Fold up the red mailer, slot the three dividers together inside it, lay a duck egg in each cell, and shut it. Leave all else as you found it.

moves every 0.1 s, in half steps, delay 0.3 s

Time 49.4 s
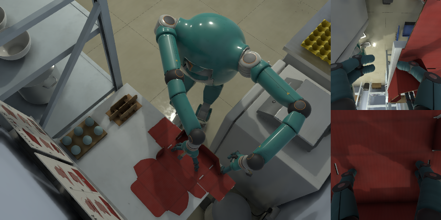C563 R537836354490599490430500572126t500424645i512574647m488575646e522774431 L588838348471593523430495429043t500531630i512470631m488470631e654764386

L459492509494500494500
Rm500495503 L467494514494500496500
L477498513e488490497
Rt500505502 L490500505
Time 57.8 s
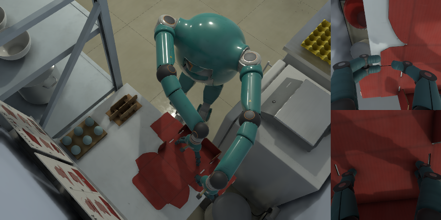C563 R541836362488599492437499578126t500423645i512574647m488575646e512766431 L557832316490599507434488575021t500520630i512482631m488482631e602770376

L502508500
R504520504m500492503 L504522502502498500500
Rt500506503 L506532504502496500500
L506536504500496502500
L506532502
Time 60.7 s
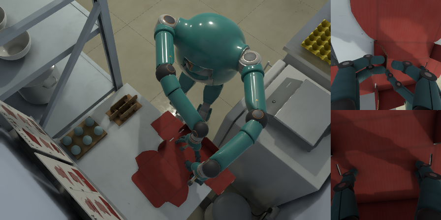C563 R541836362489599492439500579126t500425645i512574647m488575646e511765431 L543827333479596517434473570012t500519630i512489628m488491628e608768376

Rm500483506 L485532513508500507500
Rt500502501 L489532507508500507500m500495501
Rm500483505 L496530502
L498528500504500502500
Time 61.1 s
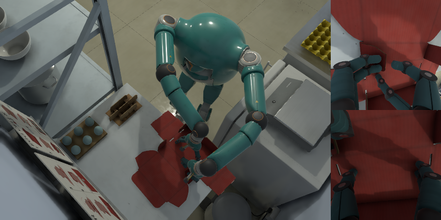C563 R541836362489599492439500579126t500425645i512574647m488575646e511765431 L539831339474594522436466569019t500519630i512483630m488483631e609771375

Rt500503502m500482505 L498526500502500502500m500499500
L498520498
hold
L498514500
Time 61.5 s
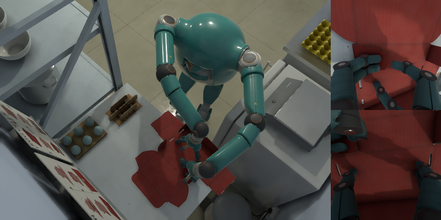C563 R541836362488599492439499579126t500425645i512574647m488574647e512765431 L538837340472593525437462568021t500520630i512482630m488481631e609775375

hold
hold
Rt500509500i500492500m500487501 L498502504500504500500t500508500i500490500m500487502
Rt500512500i500488500m500487500 L498488506498506498500t500515502i500478504m500476506
Rt500512500i500489500m500486501 L504468498496504496500t500517509i500474515m500463516
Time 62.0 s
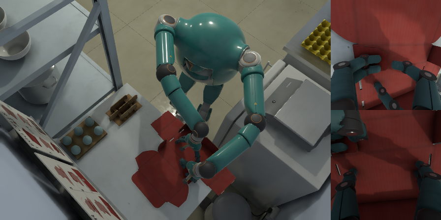C563 R541836362488599492439499579126t500425646i512574647m488574647e512765431 L538838339472593525436463568020t500520630i512482630m488482629e609775375

R502514500t500514501i500489499m500482502 L513450487494500496500t500523515i500475515m500458514e504464502
R502496502t500515502i500488500m500481503 L519442479486498499500t500526512i500480509m500462505e524454504
R500474502t500514502i500488500m500481503 L526438474476498500500t500528506i500478503m500474498
R494444504494498506500t500510501i500487500m500484502 L542432477468496502500t500524503i500477501m500489500
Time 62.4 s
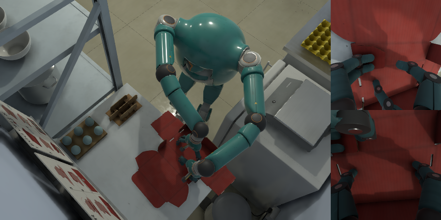C563 R541836362489599491438500579126t500427644i512565646m488574644e511765431 L538834340475594524438465570053t500532633i512464637m488461638e609773375

R487422507489496511500i500487496m500487500 L555430488464496502500t500516501m500499502
R477414511489496513500t500505500i500488492m500488497 L570438505464496502500t500510499m500504503
R467420514489496513500t500506500i500486485m500488492 L577454517466496500500t500504499
R447434519487496515500t500508500i500488488m500486485 L567470520472496500500
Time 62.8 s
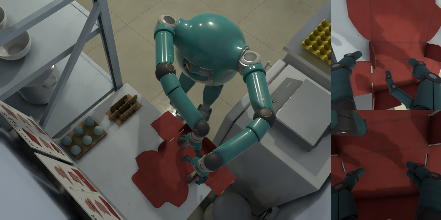C563 R541830362488599490438500578093t500442646i512550646m488554647e510761431 L544821335474596507436477574121t500566646i512434647m488422643e618762376

R432450524489494515500t500510497i500489492m500488487 L547480519480498501500
R438468524491496511500t500511493i500490498m500490492 L521492511490500499500
R455482517493498508500t500511489i500494499m500490497
R475494508t500513487i500495500m500494500
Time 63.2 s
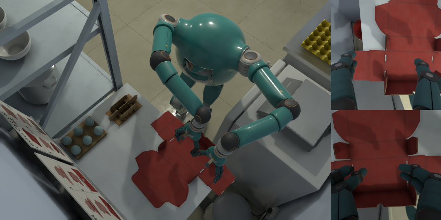C563 R533813365477595480435501576068t500449646i512532633m488536639e503746436 L559810336474595482434496575126t500575645i512426647m488425646e640754382

Rt500511490i500497500m500495500
R500502500t500508495m500497500
Rt500506499
Rt500505500
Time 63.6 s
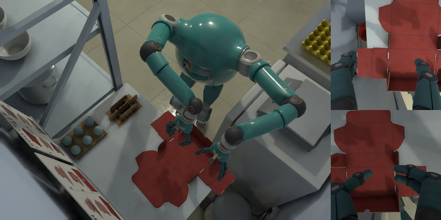C563 R523807369472593475433500575042t500465635i512523631m488524631e494739441 L562808338474594477434500575126t500575645i512426647m488426646e644753384

Rt500505500
Rt500510497i500494498m500495498
R500502500t500503500i500499500m500499500
Ri500501500m500501500
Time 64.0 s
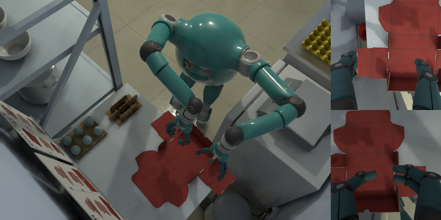C563 R523808369472593475433500575030t500474630i512521631m488521631e494739441 L562808338474594478434499575126t500575645i512426647m488426646e644753384

Rm500502501
hold
Rt500499500
R500498500 L502498500
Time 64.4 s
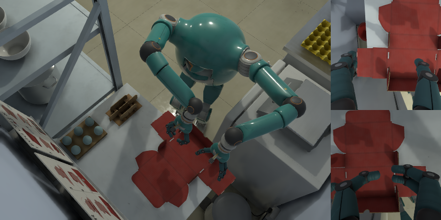C563 R523808369472593475433500575023t500479629i512519630m488520630e494740441 L562808338474594478434499575126t500575645i512426647m488426646e644753384

Re502502500 L502496500e500502500
Re500508500 Le500512500
R500500500e496516500 Le500522498
Re496518502 Le500526498
Re496522502 Le500530496
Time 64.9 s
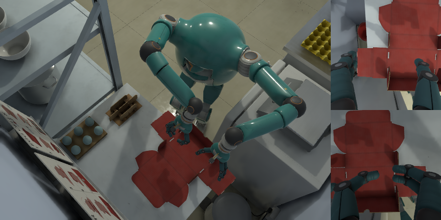C563 R523807369472593475433500575026t500478630i512521630m488521631e494739441 L562808338474594478434499575126t500575645i512426647m488426646e644753384

Re498524500 Le498534496
Re498522502 L500498500e498530496
R500500500e500522500 Le496528496
Re500520500 Le496524498
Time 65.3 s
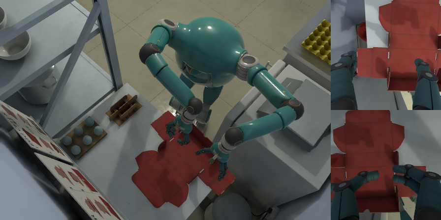C563 R523808369472593475433500575026t500478630i512521630m488521631e493744441 L562808338474594478434499575126t500575645i512426647m488426646e644759384

R500502500e500516500 L500502500e496520498
Re500512500 Le498514498
hold
hold
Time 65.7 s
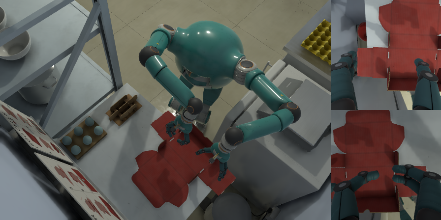C563 R523808369472593475433500574026t500478630i512521630m488521631e493748441 L562808338474594478434499575126t500575645i512426647m488426646e644765383

hold
hold
hold
hold
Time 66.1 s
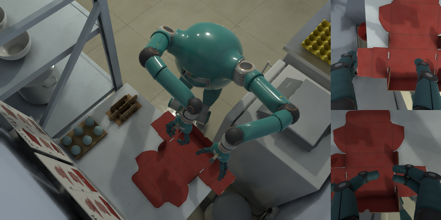C563 R523807369472593475433500574026t500478630i512521630m488521631e493750441 L562808338474594478434499575126t500575645i512426647m488426646e644767383

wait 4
R500500498
R500500494 L500500496500498500500 B498500499
R501502490500498500500 L503500492 B496501496
R503500486500496500500 L507500488500496500500 B493502493
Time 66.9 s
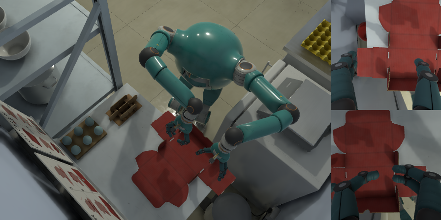C563 R523808369472593475433500574026t500478630i512521630m488521631e493750441 L562808338474594478434499575126t500575645i512426647m488426646e643767383

R505498478500496500500 L509500485500496500500 B490503490
R506500474500496502500 L511500481500496500500 B488504489
R506500472500496502500 L511500481500496500500 B487504488
R506500472500494500500 L511500479500494500500 B487504487
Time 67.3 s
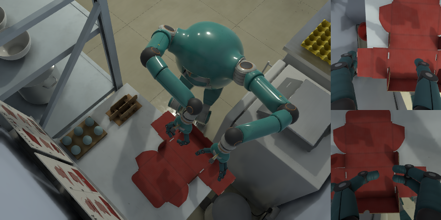C563 R523808369472593475433500574026t500478630i512521630m488521631e494751443 L562808337474594478433499574126t500575645i512426647m488426646e643767383

R506500472 L509500479500494500500 B487504487
R504500476498496500500 L509500483500496500500 B489504489
R503500480500496500500 L509502485500496500500 B491503491
R503500484500496500500 L507502488 B493502494
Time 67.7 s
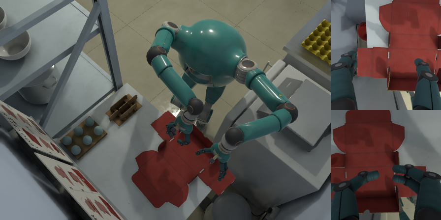C563 R523808369472593475433500574026t500478630i512521630m488521631e500754446 L562808337474594478433499575126t500575645i512426647m488426646e642768384

L500502494 B496501497
L500500498
hold
R498502498
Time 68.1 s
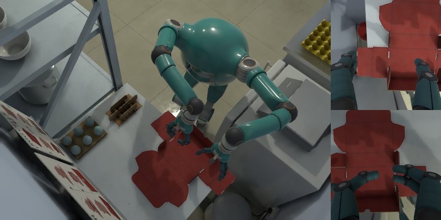C563 R523808369472593475433500574026t500478630i512521630m488521631e506757449 L563809338474594478434499575126t500575645i512426647m488426646e642768385

hold
hold
R494502500502500496500 L489502517498500502500
R488506499505500492500 L478506537496500502500
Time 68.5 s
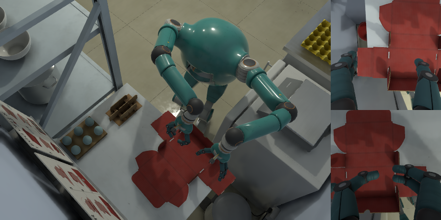C563 R523808369472593475433500574026t500478630i512521630m488521631e506757450 L563809337474594478434499575126t500575645i512426647m488426646e642768385

R480512501505500486500 L464510558494500502500
R476514502507500482500 L453514573492500503500
R474514502509498481500 L447526575490500503500
R474514500509498481500 L452540565492500503500
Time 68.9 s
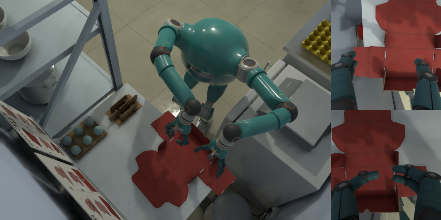C563 R522809369476594477433501574026t500478630i512521630m488521631e505757449 L559809343473593476433500575126t500575645i512426647m488426646e643768385

R474516500509500483500 L461564542492502503500e485512491
R476516500509500483500 L471580516492502505500e489516491
R474516500509498481500 L482576501494500506500
R474514500509498481500 L490562495494500504500
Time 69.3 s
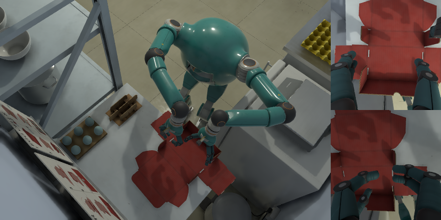C563 R516812369490598483433506574026t500478630i512521630m488521631e498761449 L549816357471591469434504575126t500575645i512426647m488426646e640768385

R474516500509500483500 L494546496
R478516501507500482500 L498534498
R484512501507500486500 L502526500
R486508501505500492500 L502522500
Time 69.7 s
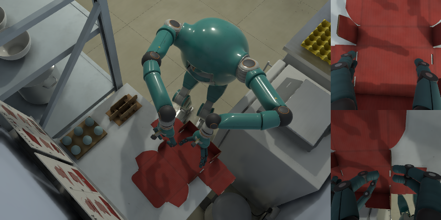C563 R511815370504599489433511574026t500478630i512521630m488521631e495766448 L545831358468588465434506575126t500575645i512426647m488426646e638772383

R494502500502500496500 L500518500
L500518500
R500502498 L500518500
hold
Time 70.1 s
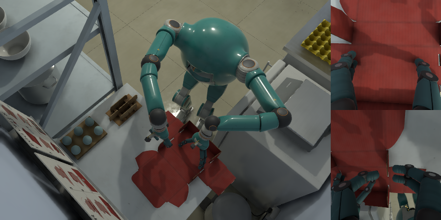C563 R508817370513599493434514574026t500478630i512521630m488521631e494770447 L545836358467588465434505575126t500576645i512426647m488426646e638775382

hold
Lt500498501
hold
hold
R498500498
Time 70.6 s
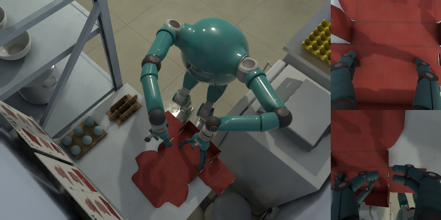C563 R508817370513599493435514574026t500478630i512521630m488521631e494771447 L545836358466588466434503575126t500576645i512426647m488425646e639775382

Lm500501501
R498500498 Lt500497501
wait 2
R502524498500498500500t500505500i500496500m500496500 L502518500m500502500
R504546496i500495500m500495500 L502520500
R502554494500498500500t500505500m500495500
R504548494t500503500i500495500m500495500 Lt500496502
R504540496t500503500i500495500m500495500
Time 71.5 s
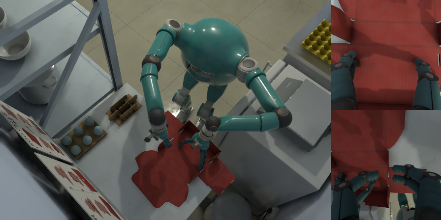C563 R508819370513599493434514574024t500479630i512520630m488520631e494772447 L545836358466588466434503575126t500576645i512426647m488425647e639775382

R504530498t500503500i500495500m500495500 Lm500503501
R500520498t500503500i500495500m500495500
R500512498t500504500i500495500m500495500 Lm500503502
R500506498t500504500i500495500m500495500 Lt500496502
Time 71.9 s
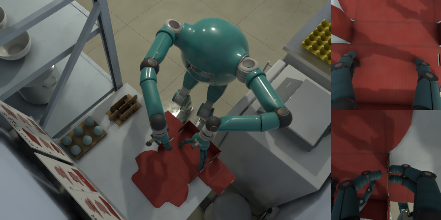C563 R509829369513599493433514573013t500484630i512514630m488514631e492776446 L545836358466587466434503575126t500576645i512426647m488425646e639775382

Rt500504500i500495500m500495500 Lm500504502
Rt500504500i500498500m500496500
Rt500506495i500495497m500495497 Lt500496501
Rt500513489i500489492m500489492
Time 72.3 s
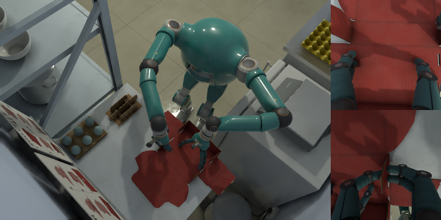C563 R509832369513599493434514573003t500488630i512508631m488508631e491778446 L545836358466587466434503575126t500576645i512426647m488425646e639775382

R500502496498500500500t500518484i500484489m500484488 Lt500495501
R502498498492500505500t500517486
R508494501485502513500t500518487i500483490m500483489 Lm500505502
R514490503478504523500 Lt500496502
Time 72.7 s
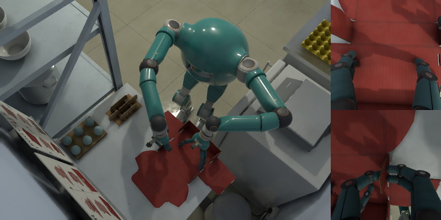C563 R509832369513599493434513574000t500490629i512507630m488507631e491778446 L545836358466587466434503575126t500576645i512426647m488425646e639775382

R518490505472504528500i500484489
R521488509468504530500 Lt500497502
R523490512466506532500 Lm500506502
R525492512464506532500e517442517
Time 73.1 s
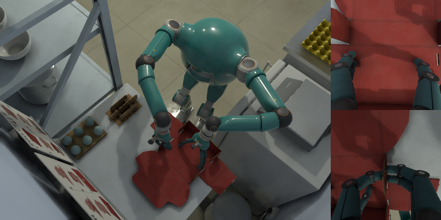C563 R509831370501599485434513574000t500492628i512507631m488507630e487773450 L545836358466588466433503575126t500574645i512426647m488425646e639775382

R527494514464506532500
R527498514468506530500 L500520500
R527502514474504524500 Lt500497501
R527506514481502517500
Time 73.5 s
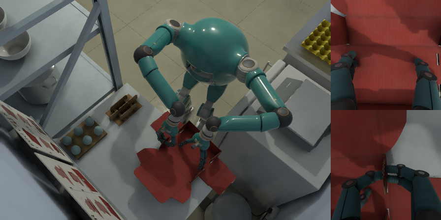C563 R511830372476590463433513574000t500492629i512506631m488508631e486761454 L545836358466588466434503575126t500575646i512426647m488425646e639775382

R527510514487502509500i500484488m500481487
R527512516494500504500
R527516516 Lt500497501m500506502
R527520516
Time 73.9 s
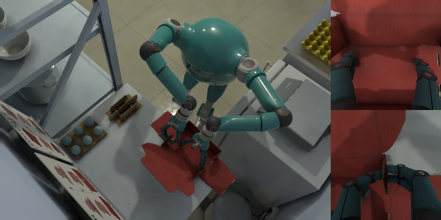C563 R514829374457574449433513574000t500492629i512506631m488508632e493755454 L545836358466588466434503575126t500575646i512426647m488426647e639775382

R527522516
R525524514 Lt500497501
R523522512t500516488i500485491m500481485
R519522511
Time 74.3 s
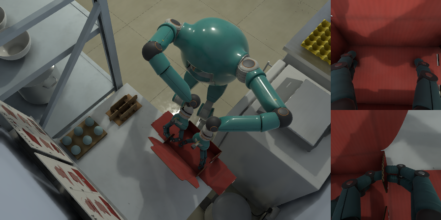C563 R517830377455571446434513574000t500492629i512506629m488508632e496755453 L545836358466588466434503575126t500575645i512426647m488426646e639775382

R517520509
R514518507
R512514505
hold
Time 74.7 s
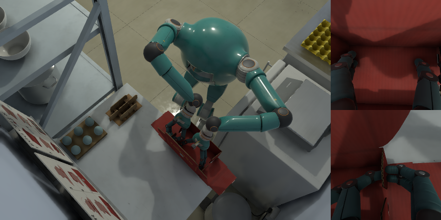C563 R520833380455571447434513574000t500491629i512506629m488507632e497755453 L545836358466588466434503575126t500575645i512426647m488426646e639775382

hold
hold
Rt500517487i500486493m500481484 L500502500
L502478502
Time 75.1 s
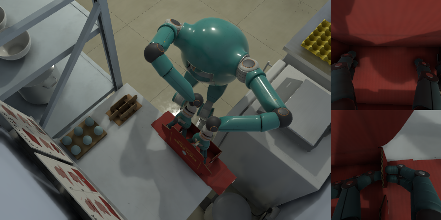C563 R521834380454571447434513574000t500491630i512506629m488507632e497756452 L545836358466588466434503575126t500575645i512426647m488426646e639775382

R508508501506500500500 L512444507m500503501
R506510500512500507500 L523418512500498498500t500501500m500498499e525464518
R508510499513498509500e529504490 L533414512508492505500t500504499m500496499
R508510499515500511500 L538424504519482511500t500506498m500496499
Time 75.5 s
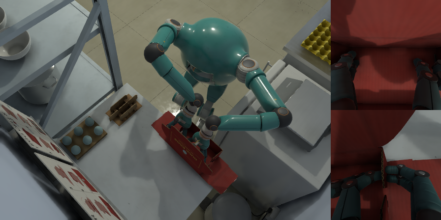C563 R522834380455572447434512574000t500491629i512506629m488507631e498756452 L546833358468588466434505575126t500572646i512426647m488431648e639775382

R508510499515500511500 L543444491533468516500
R508512499513500509500 L545462481543460521500
L548478475547456521500
R504510500506498500500 L548486471549454517500
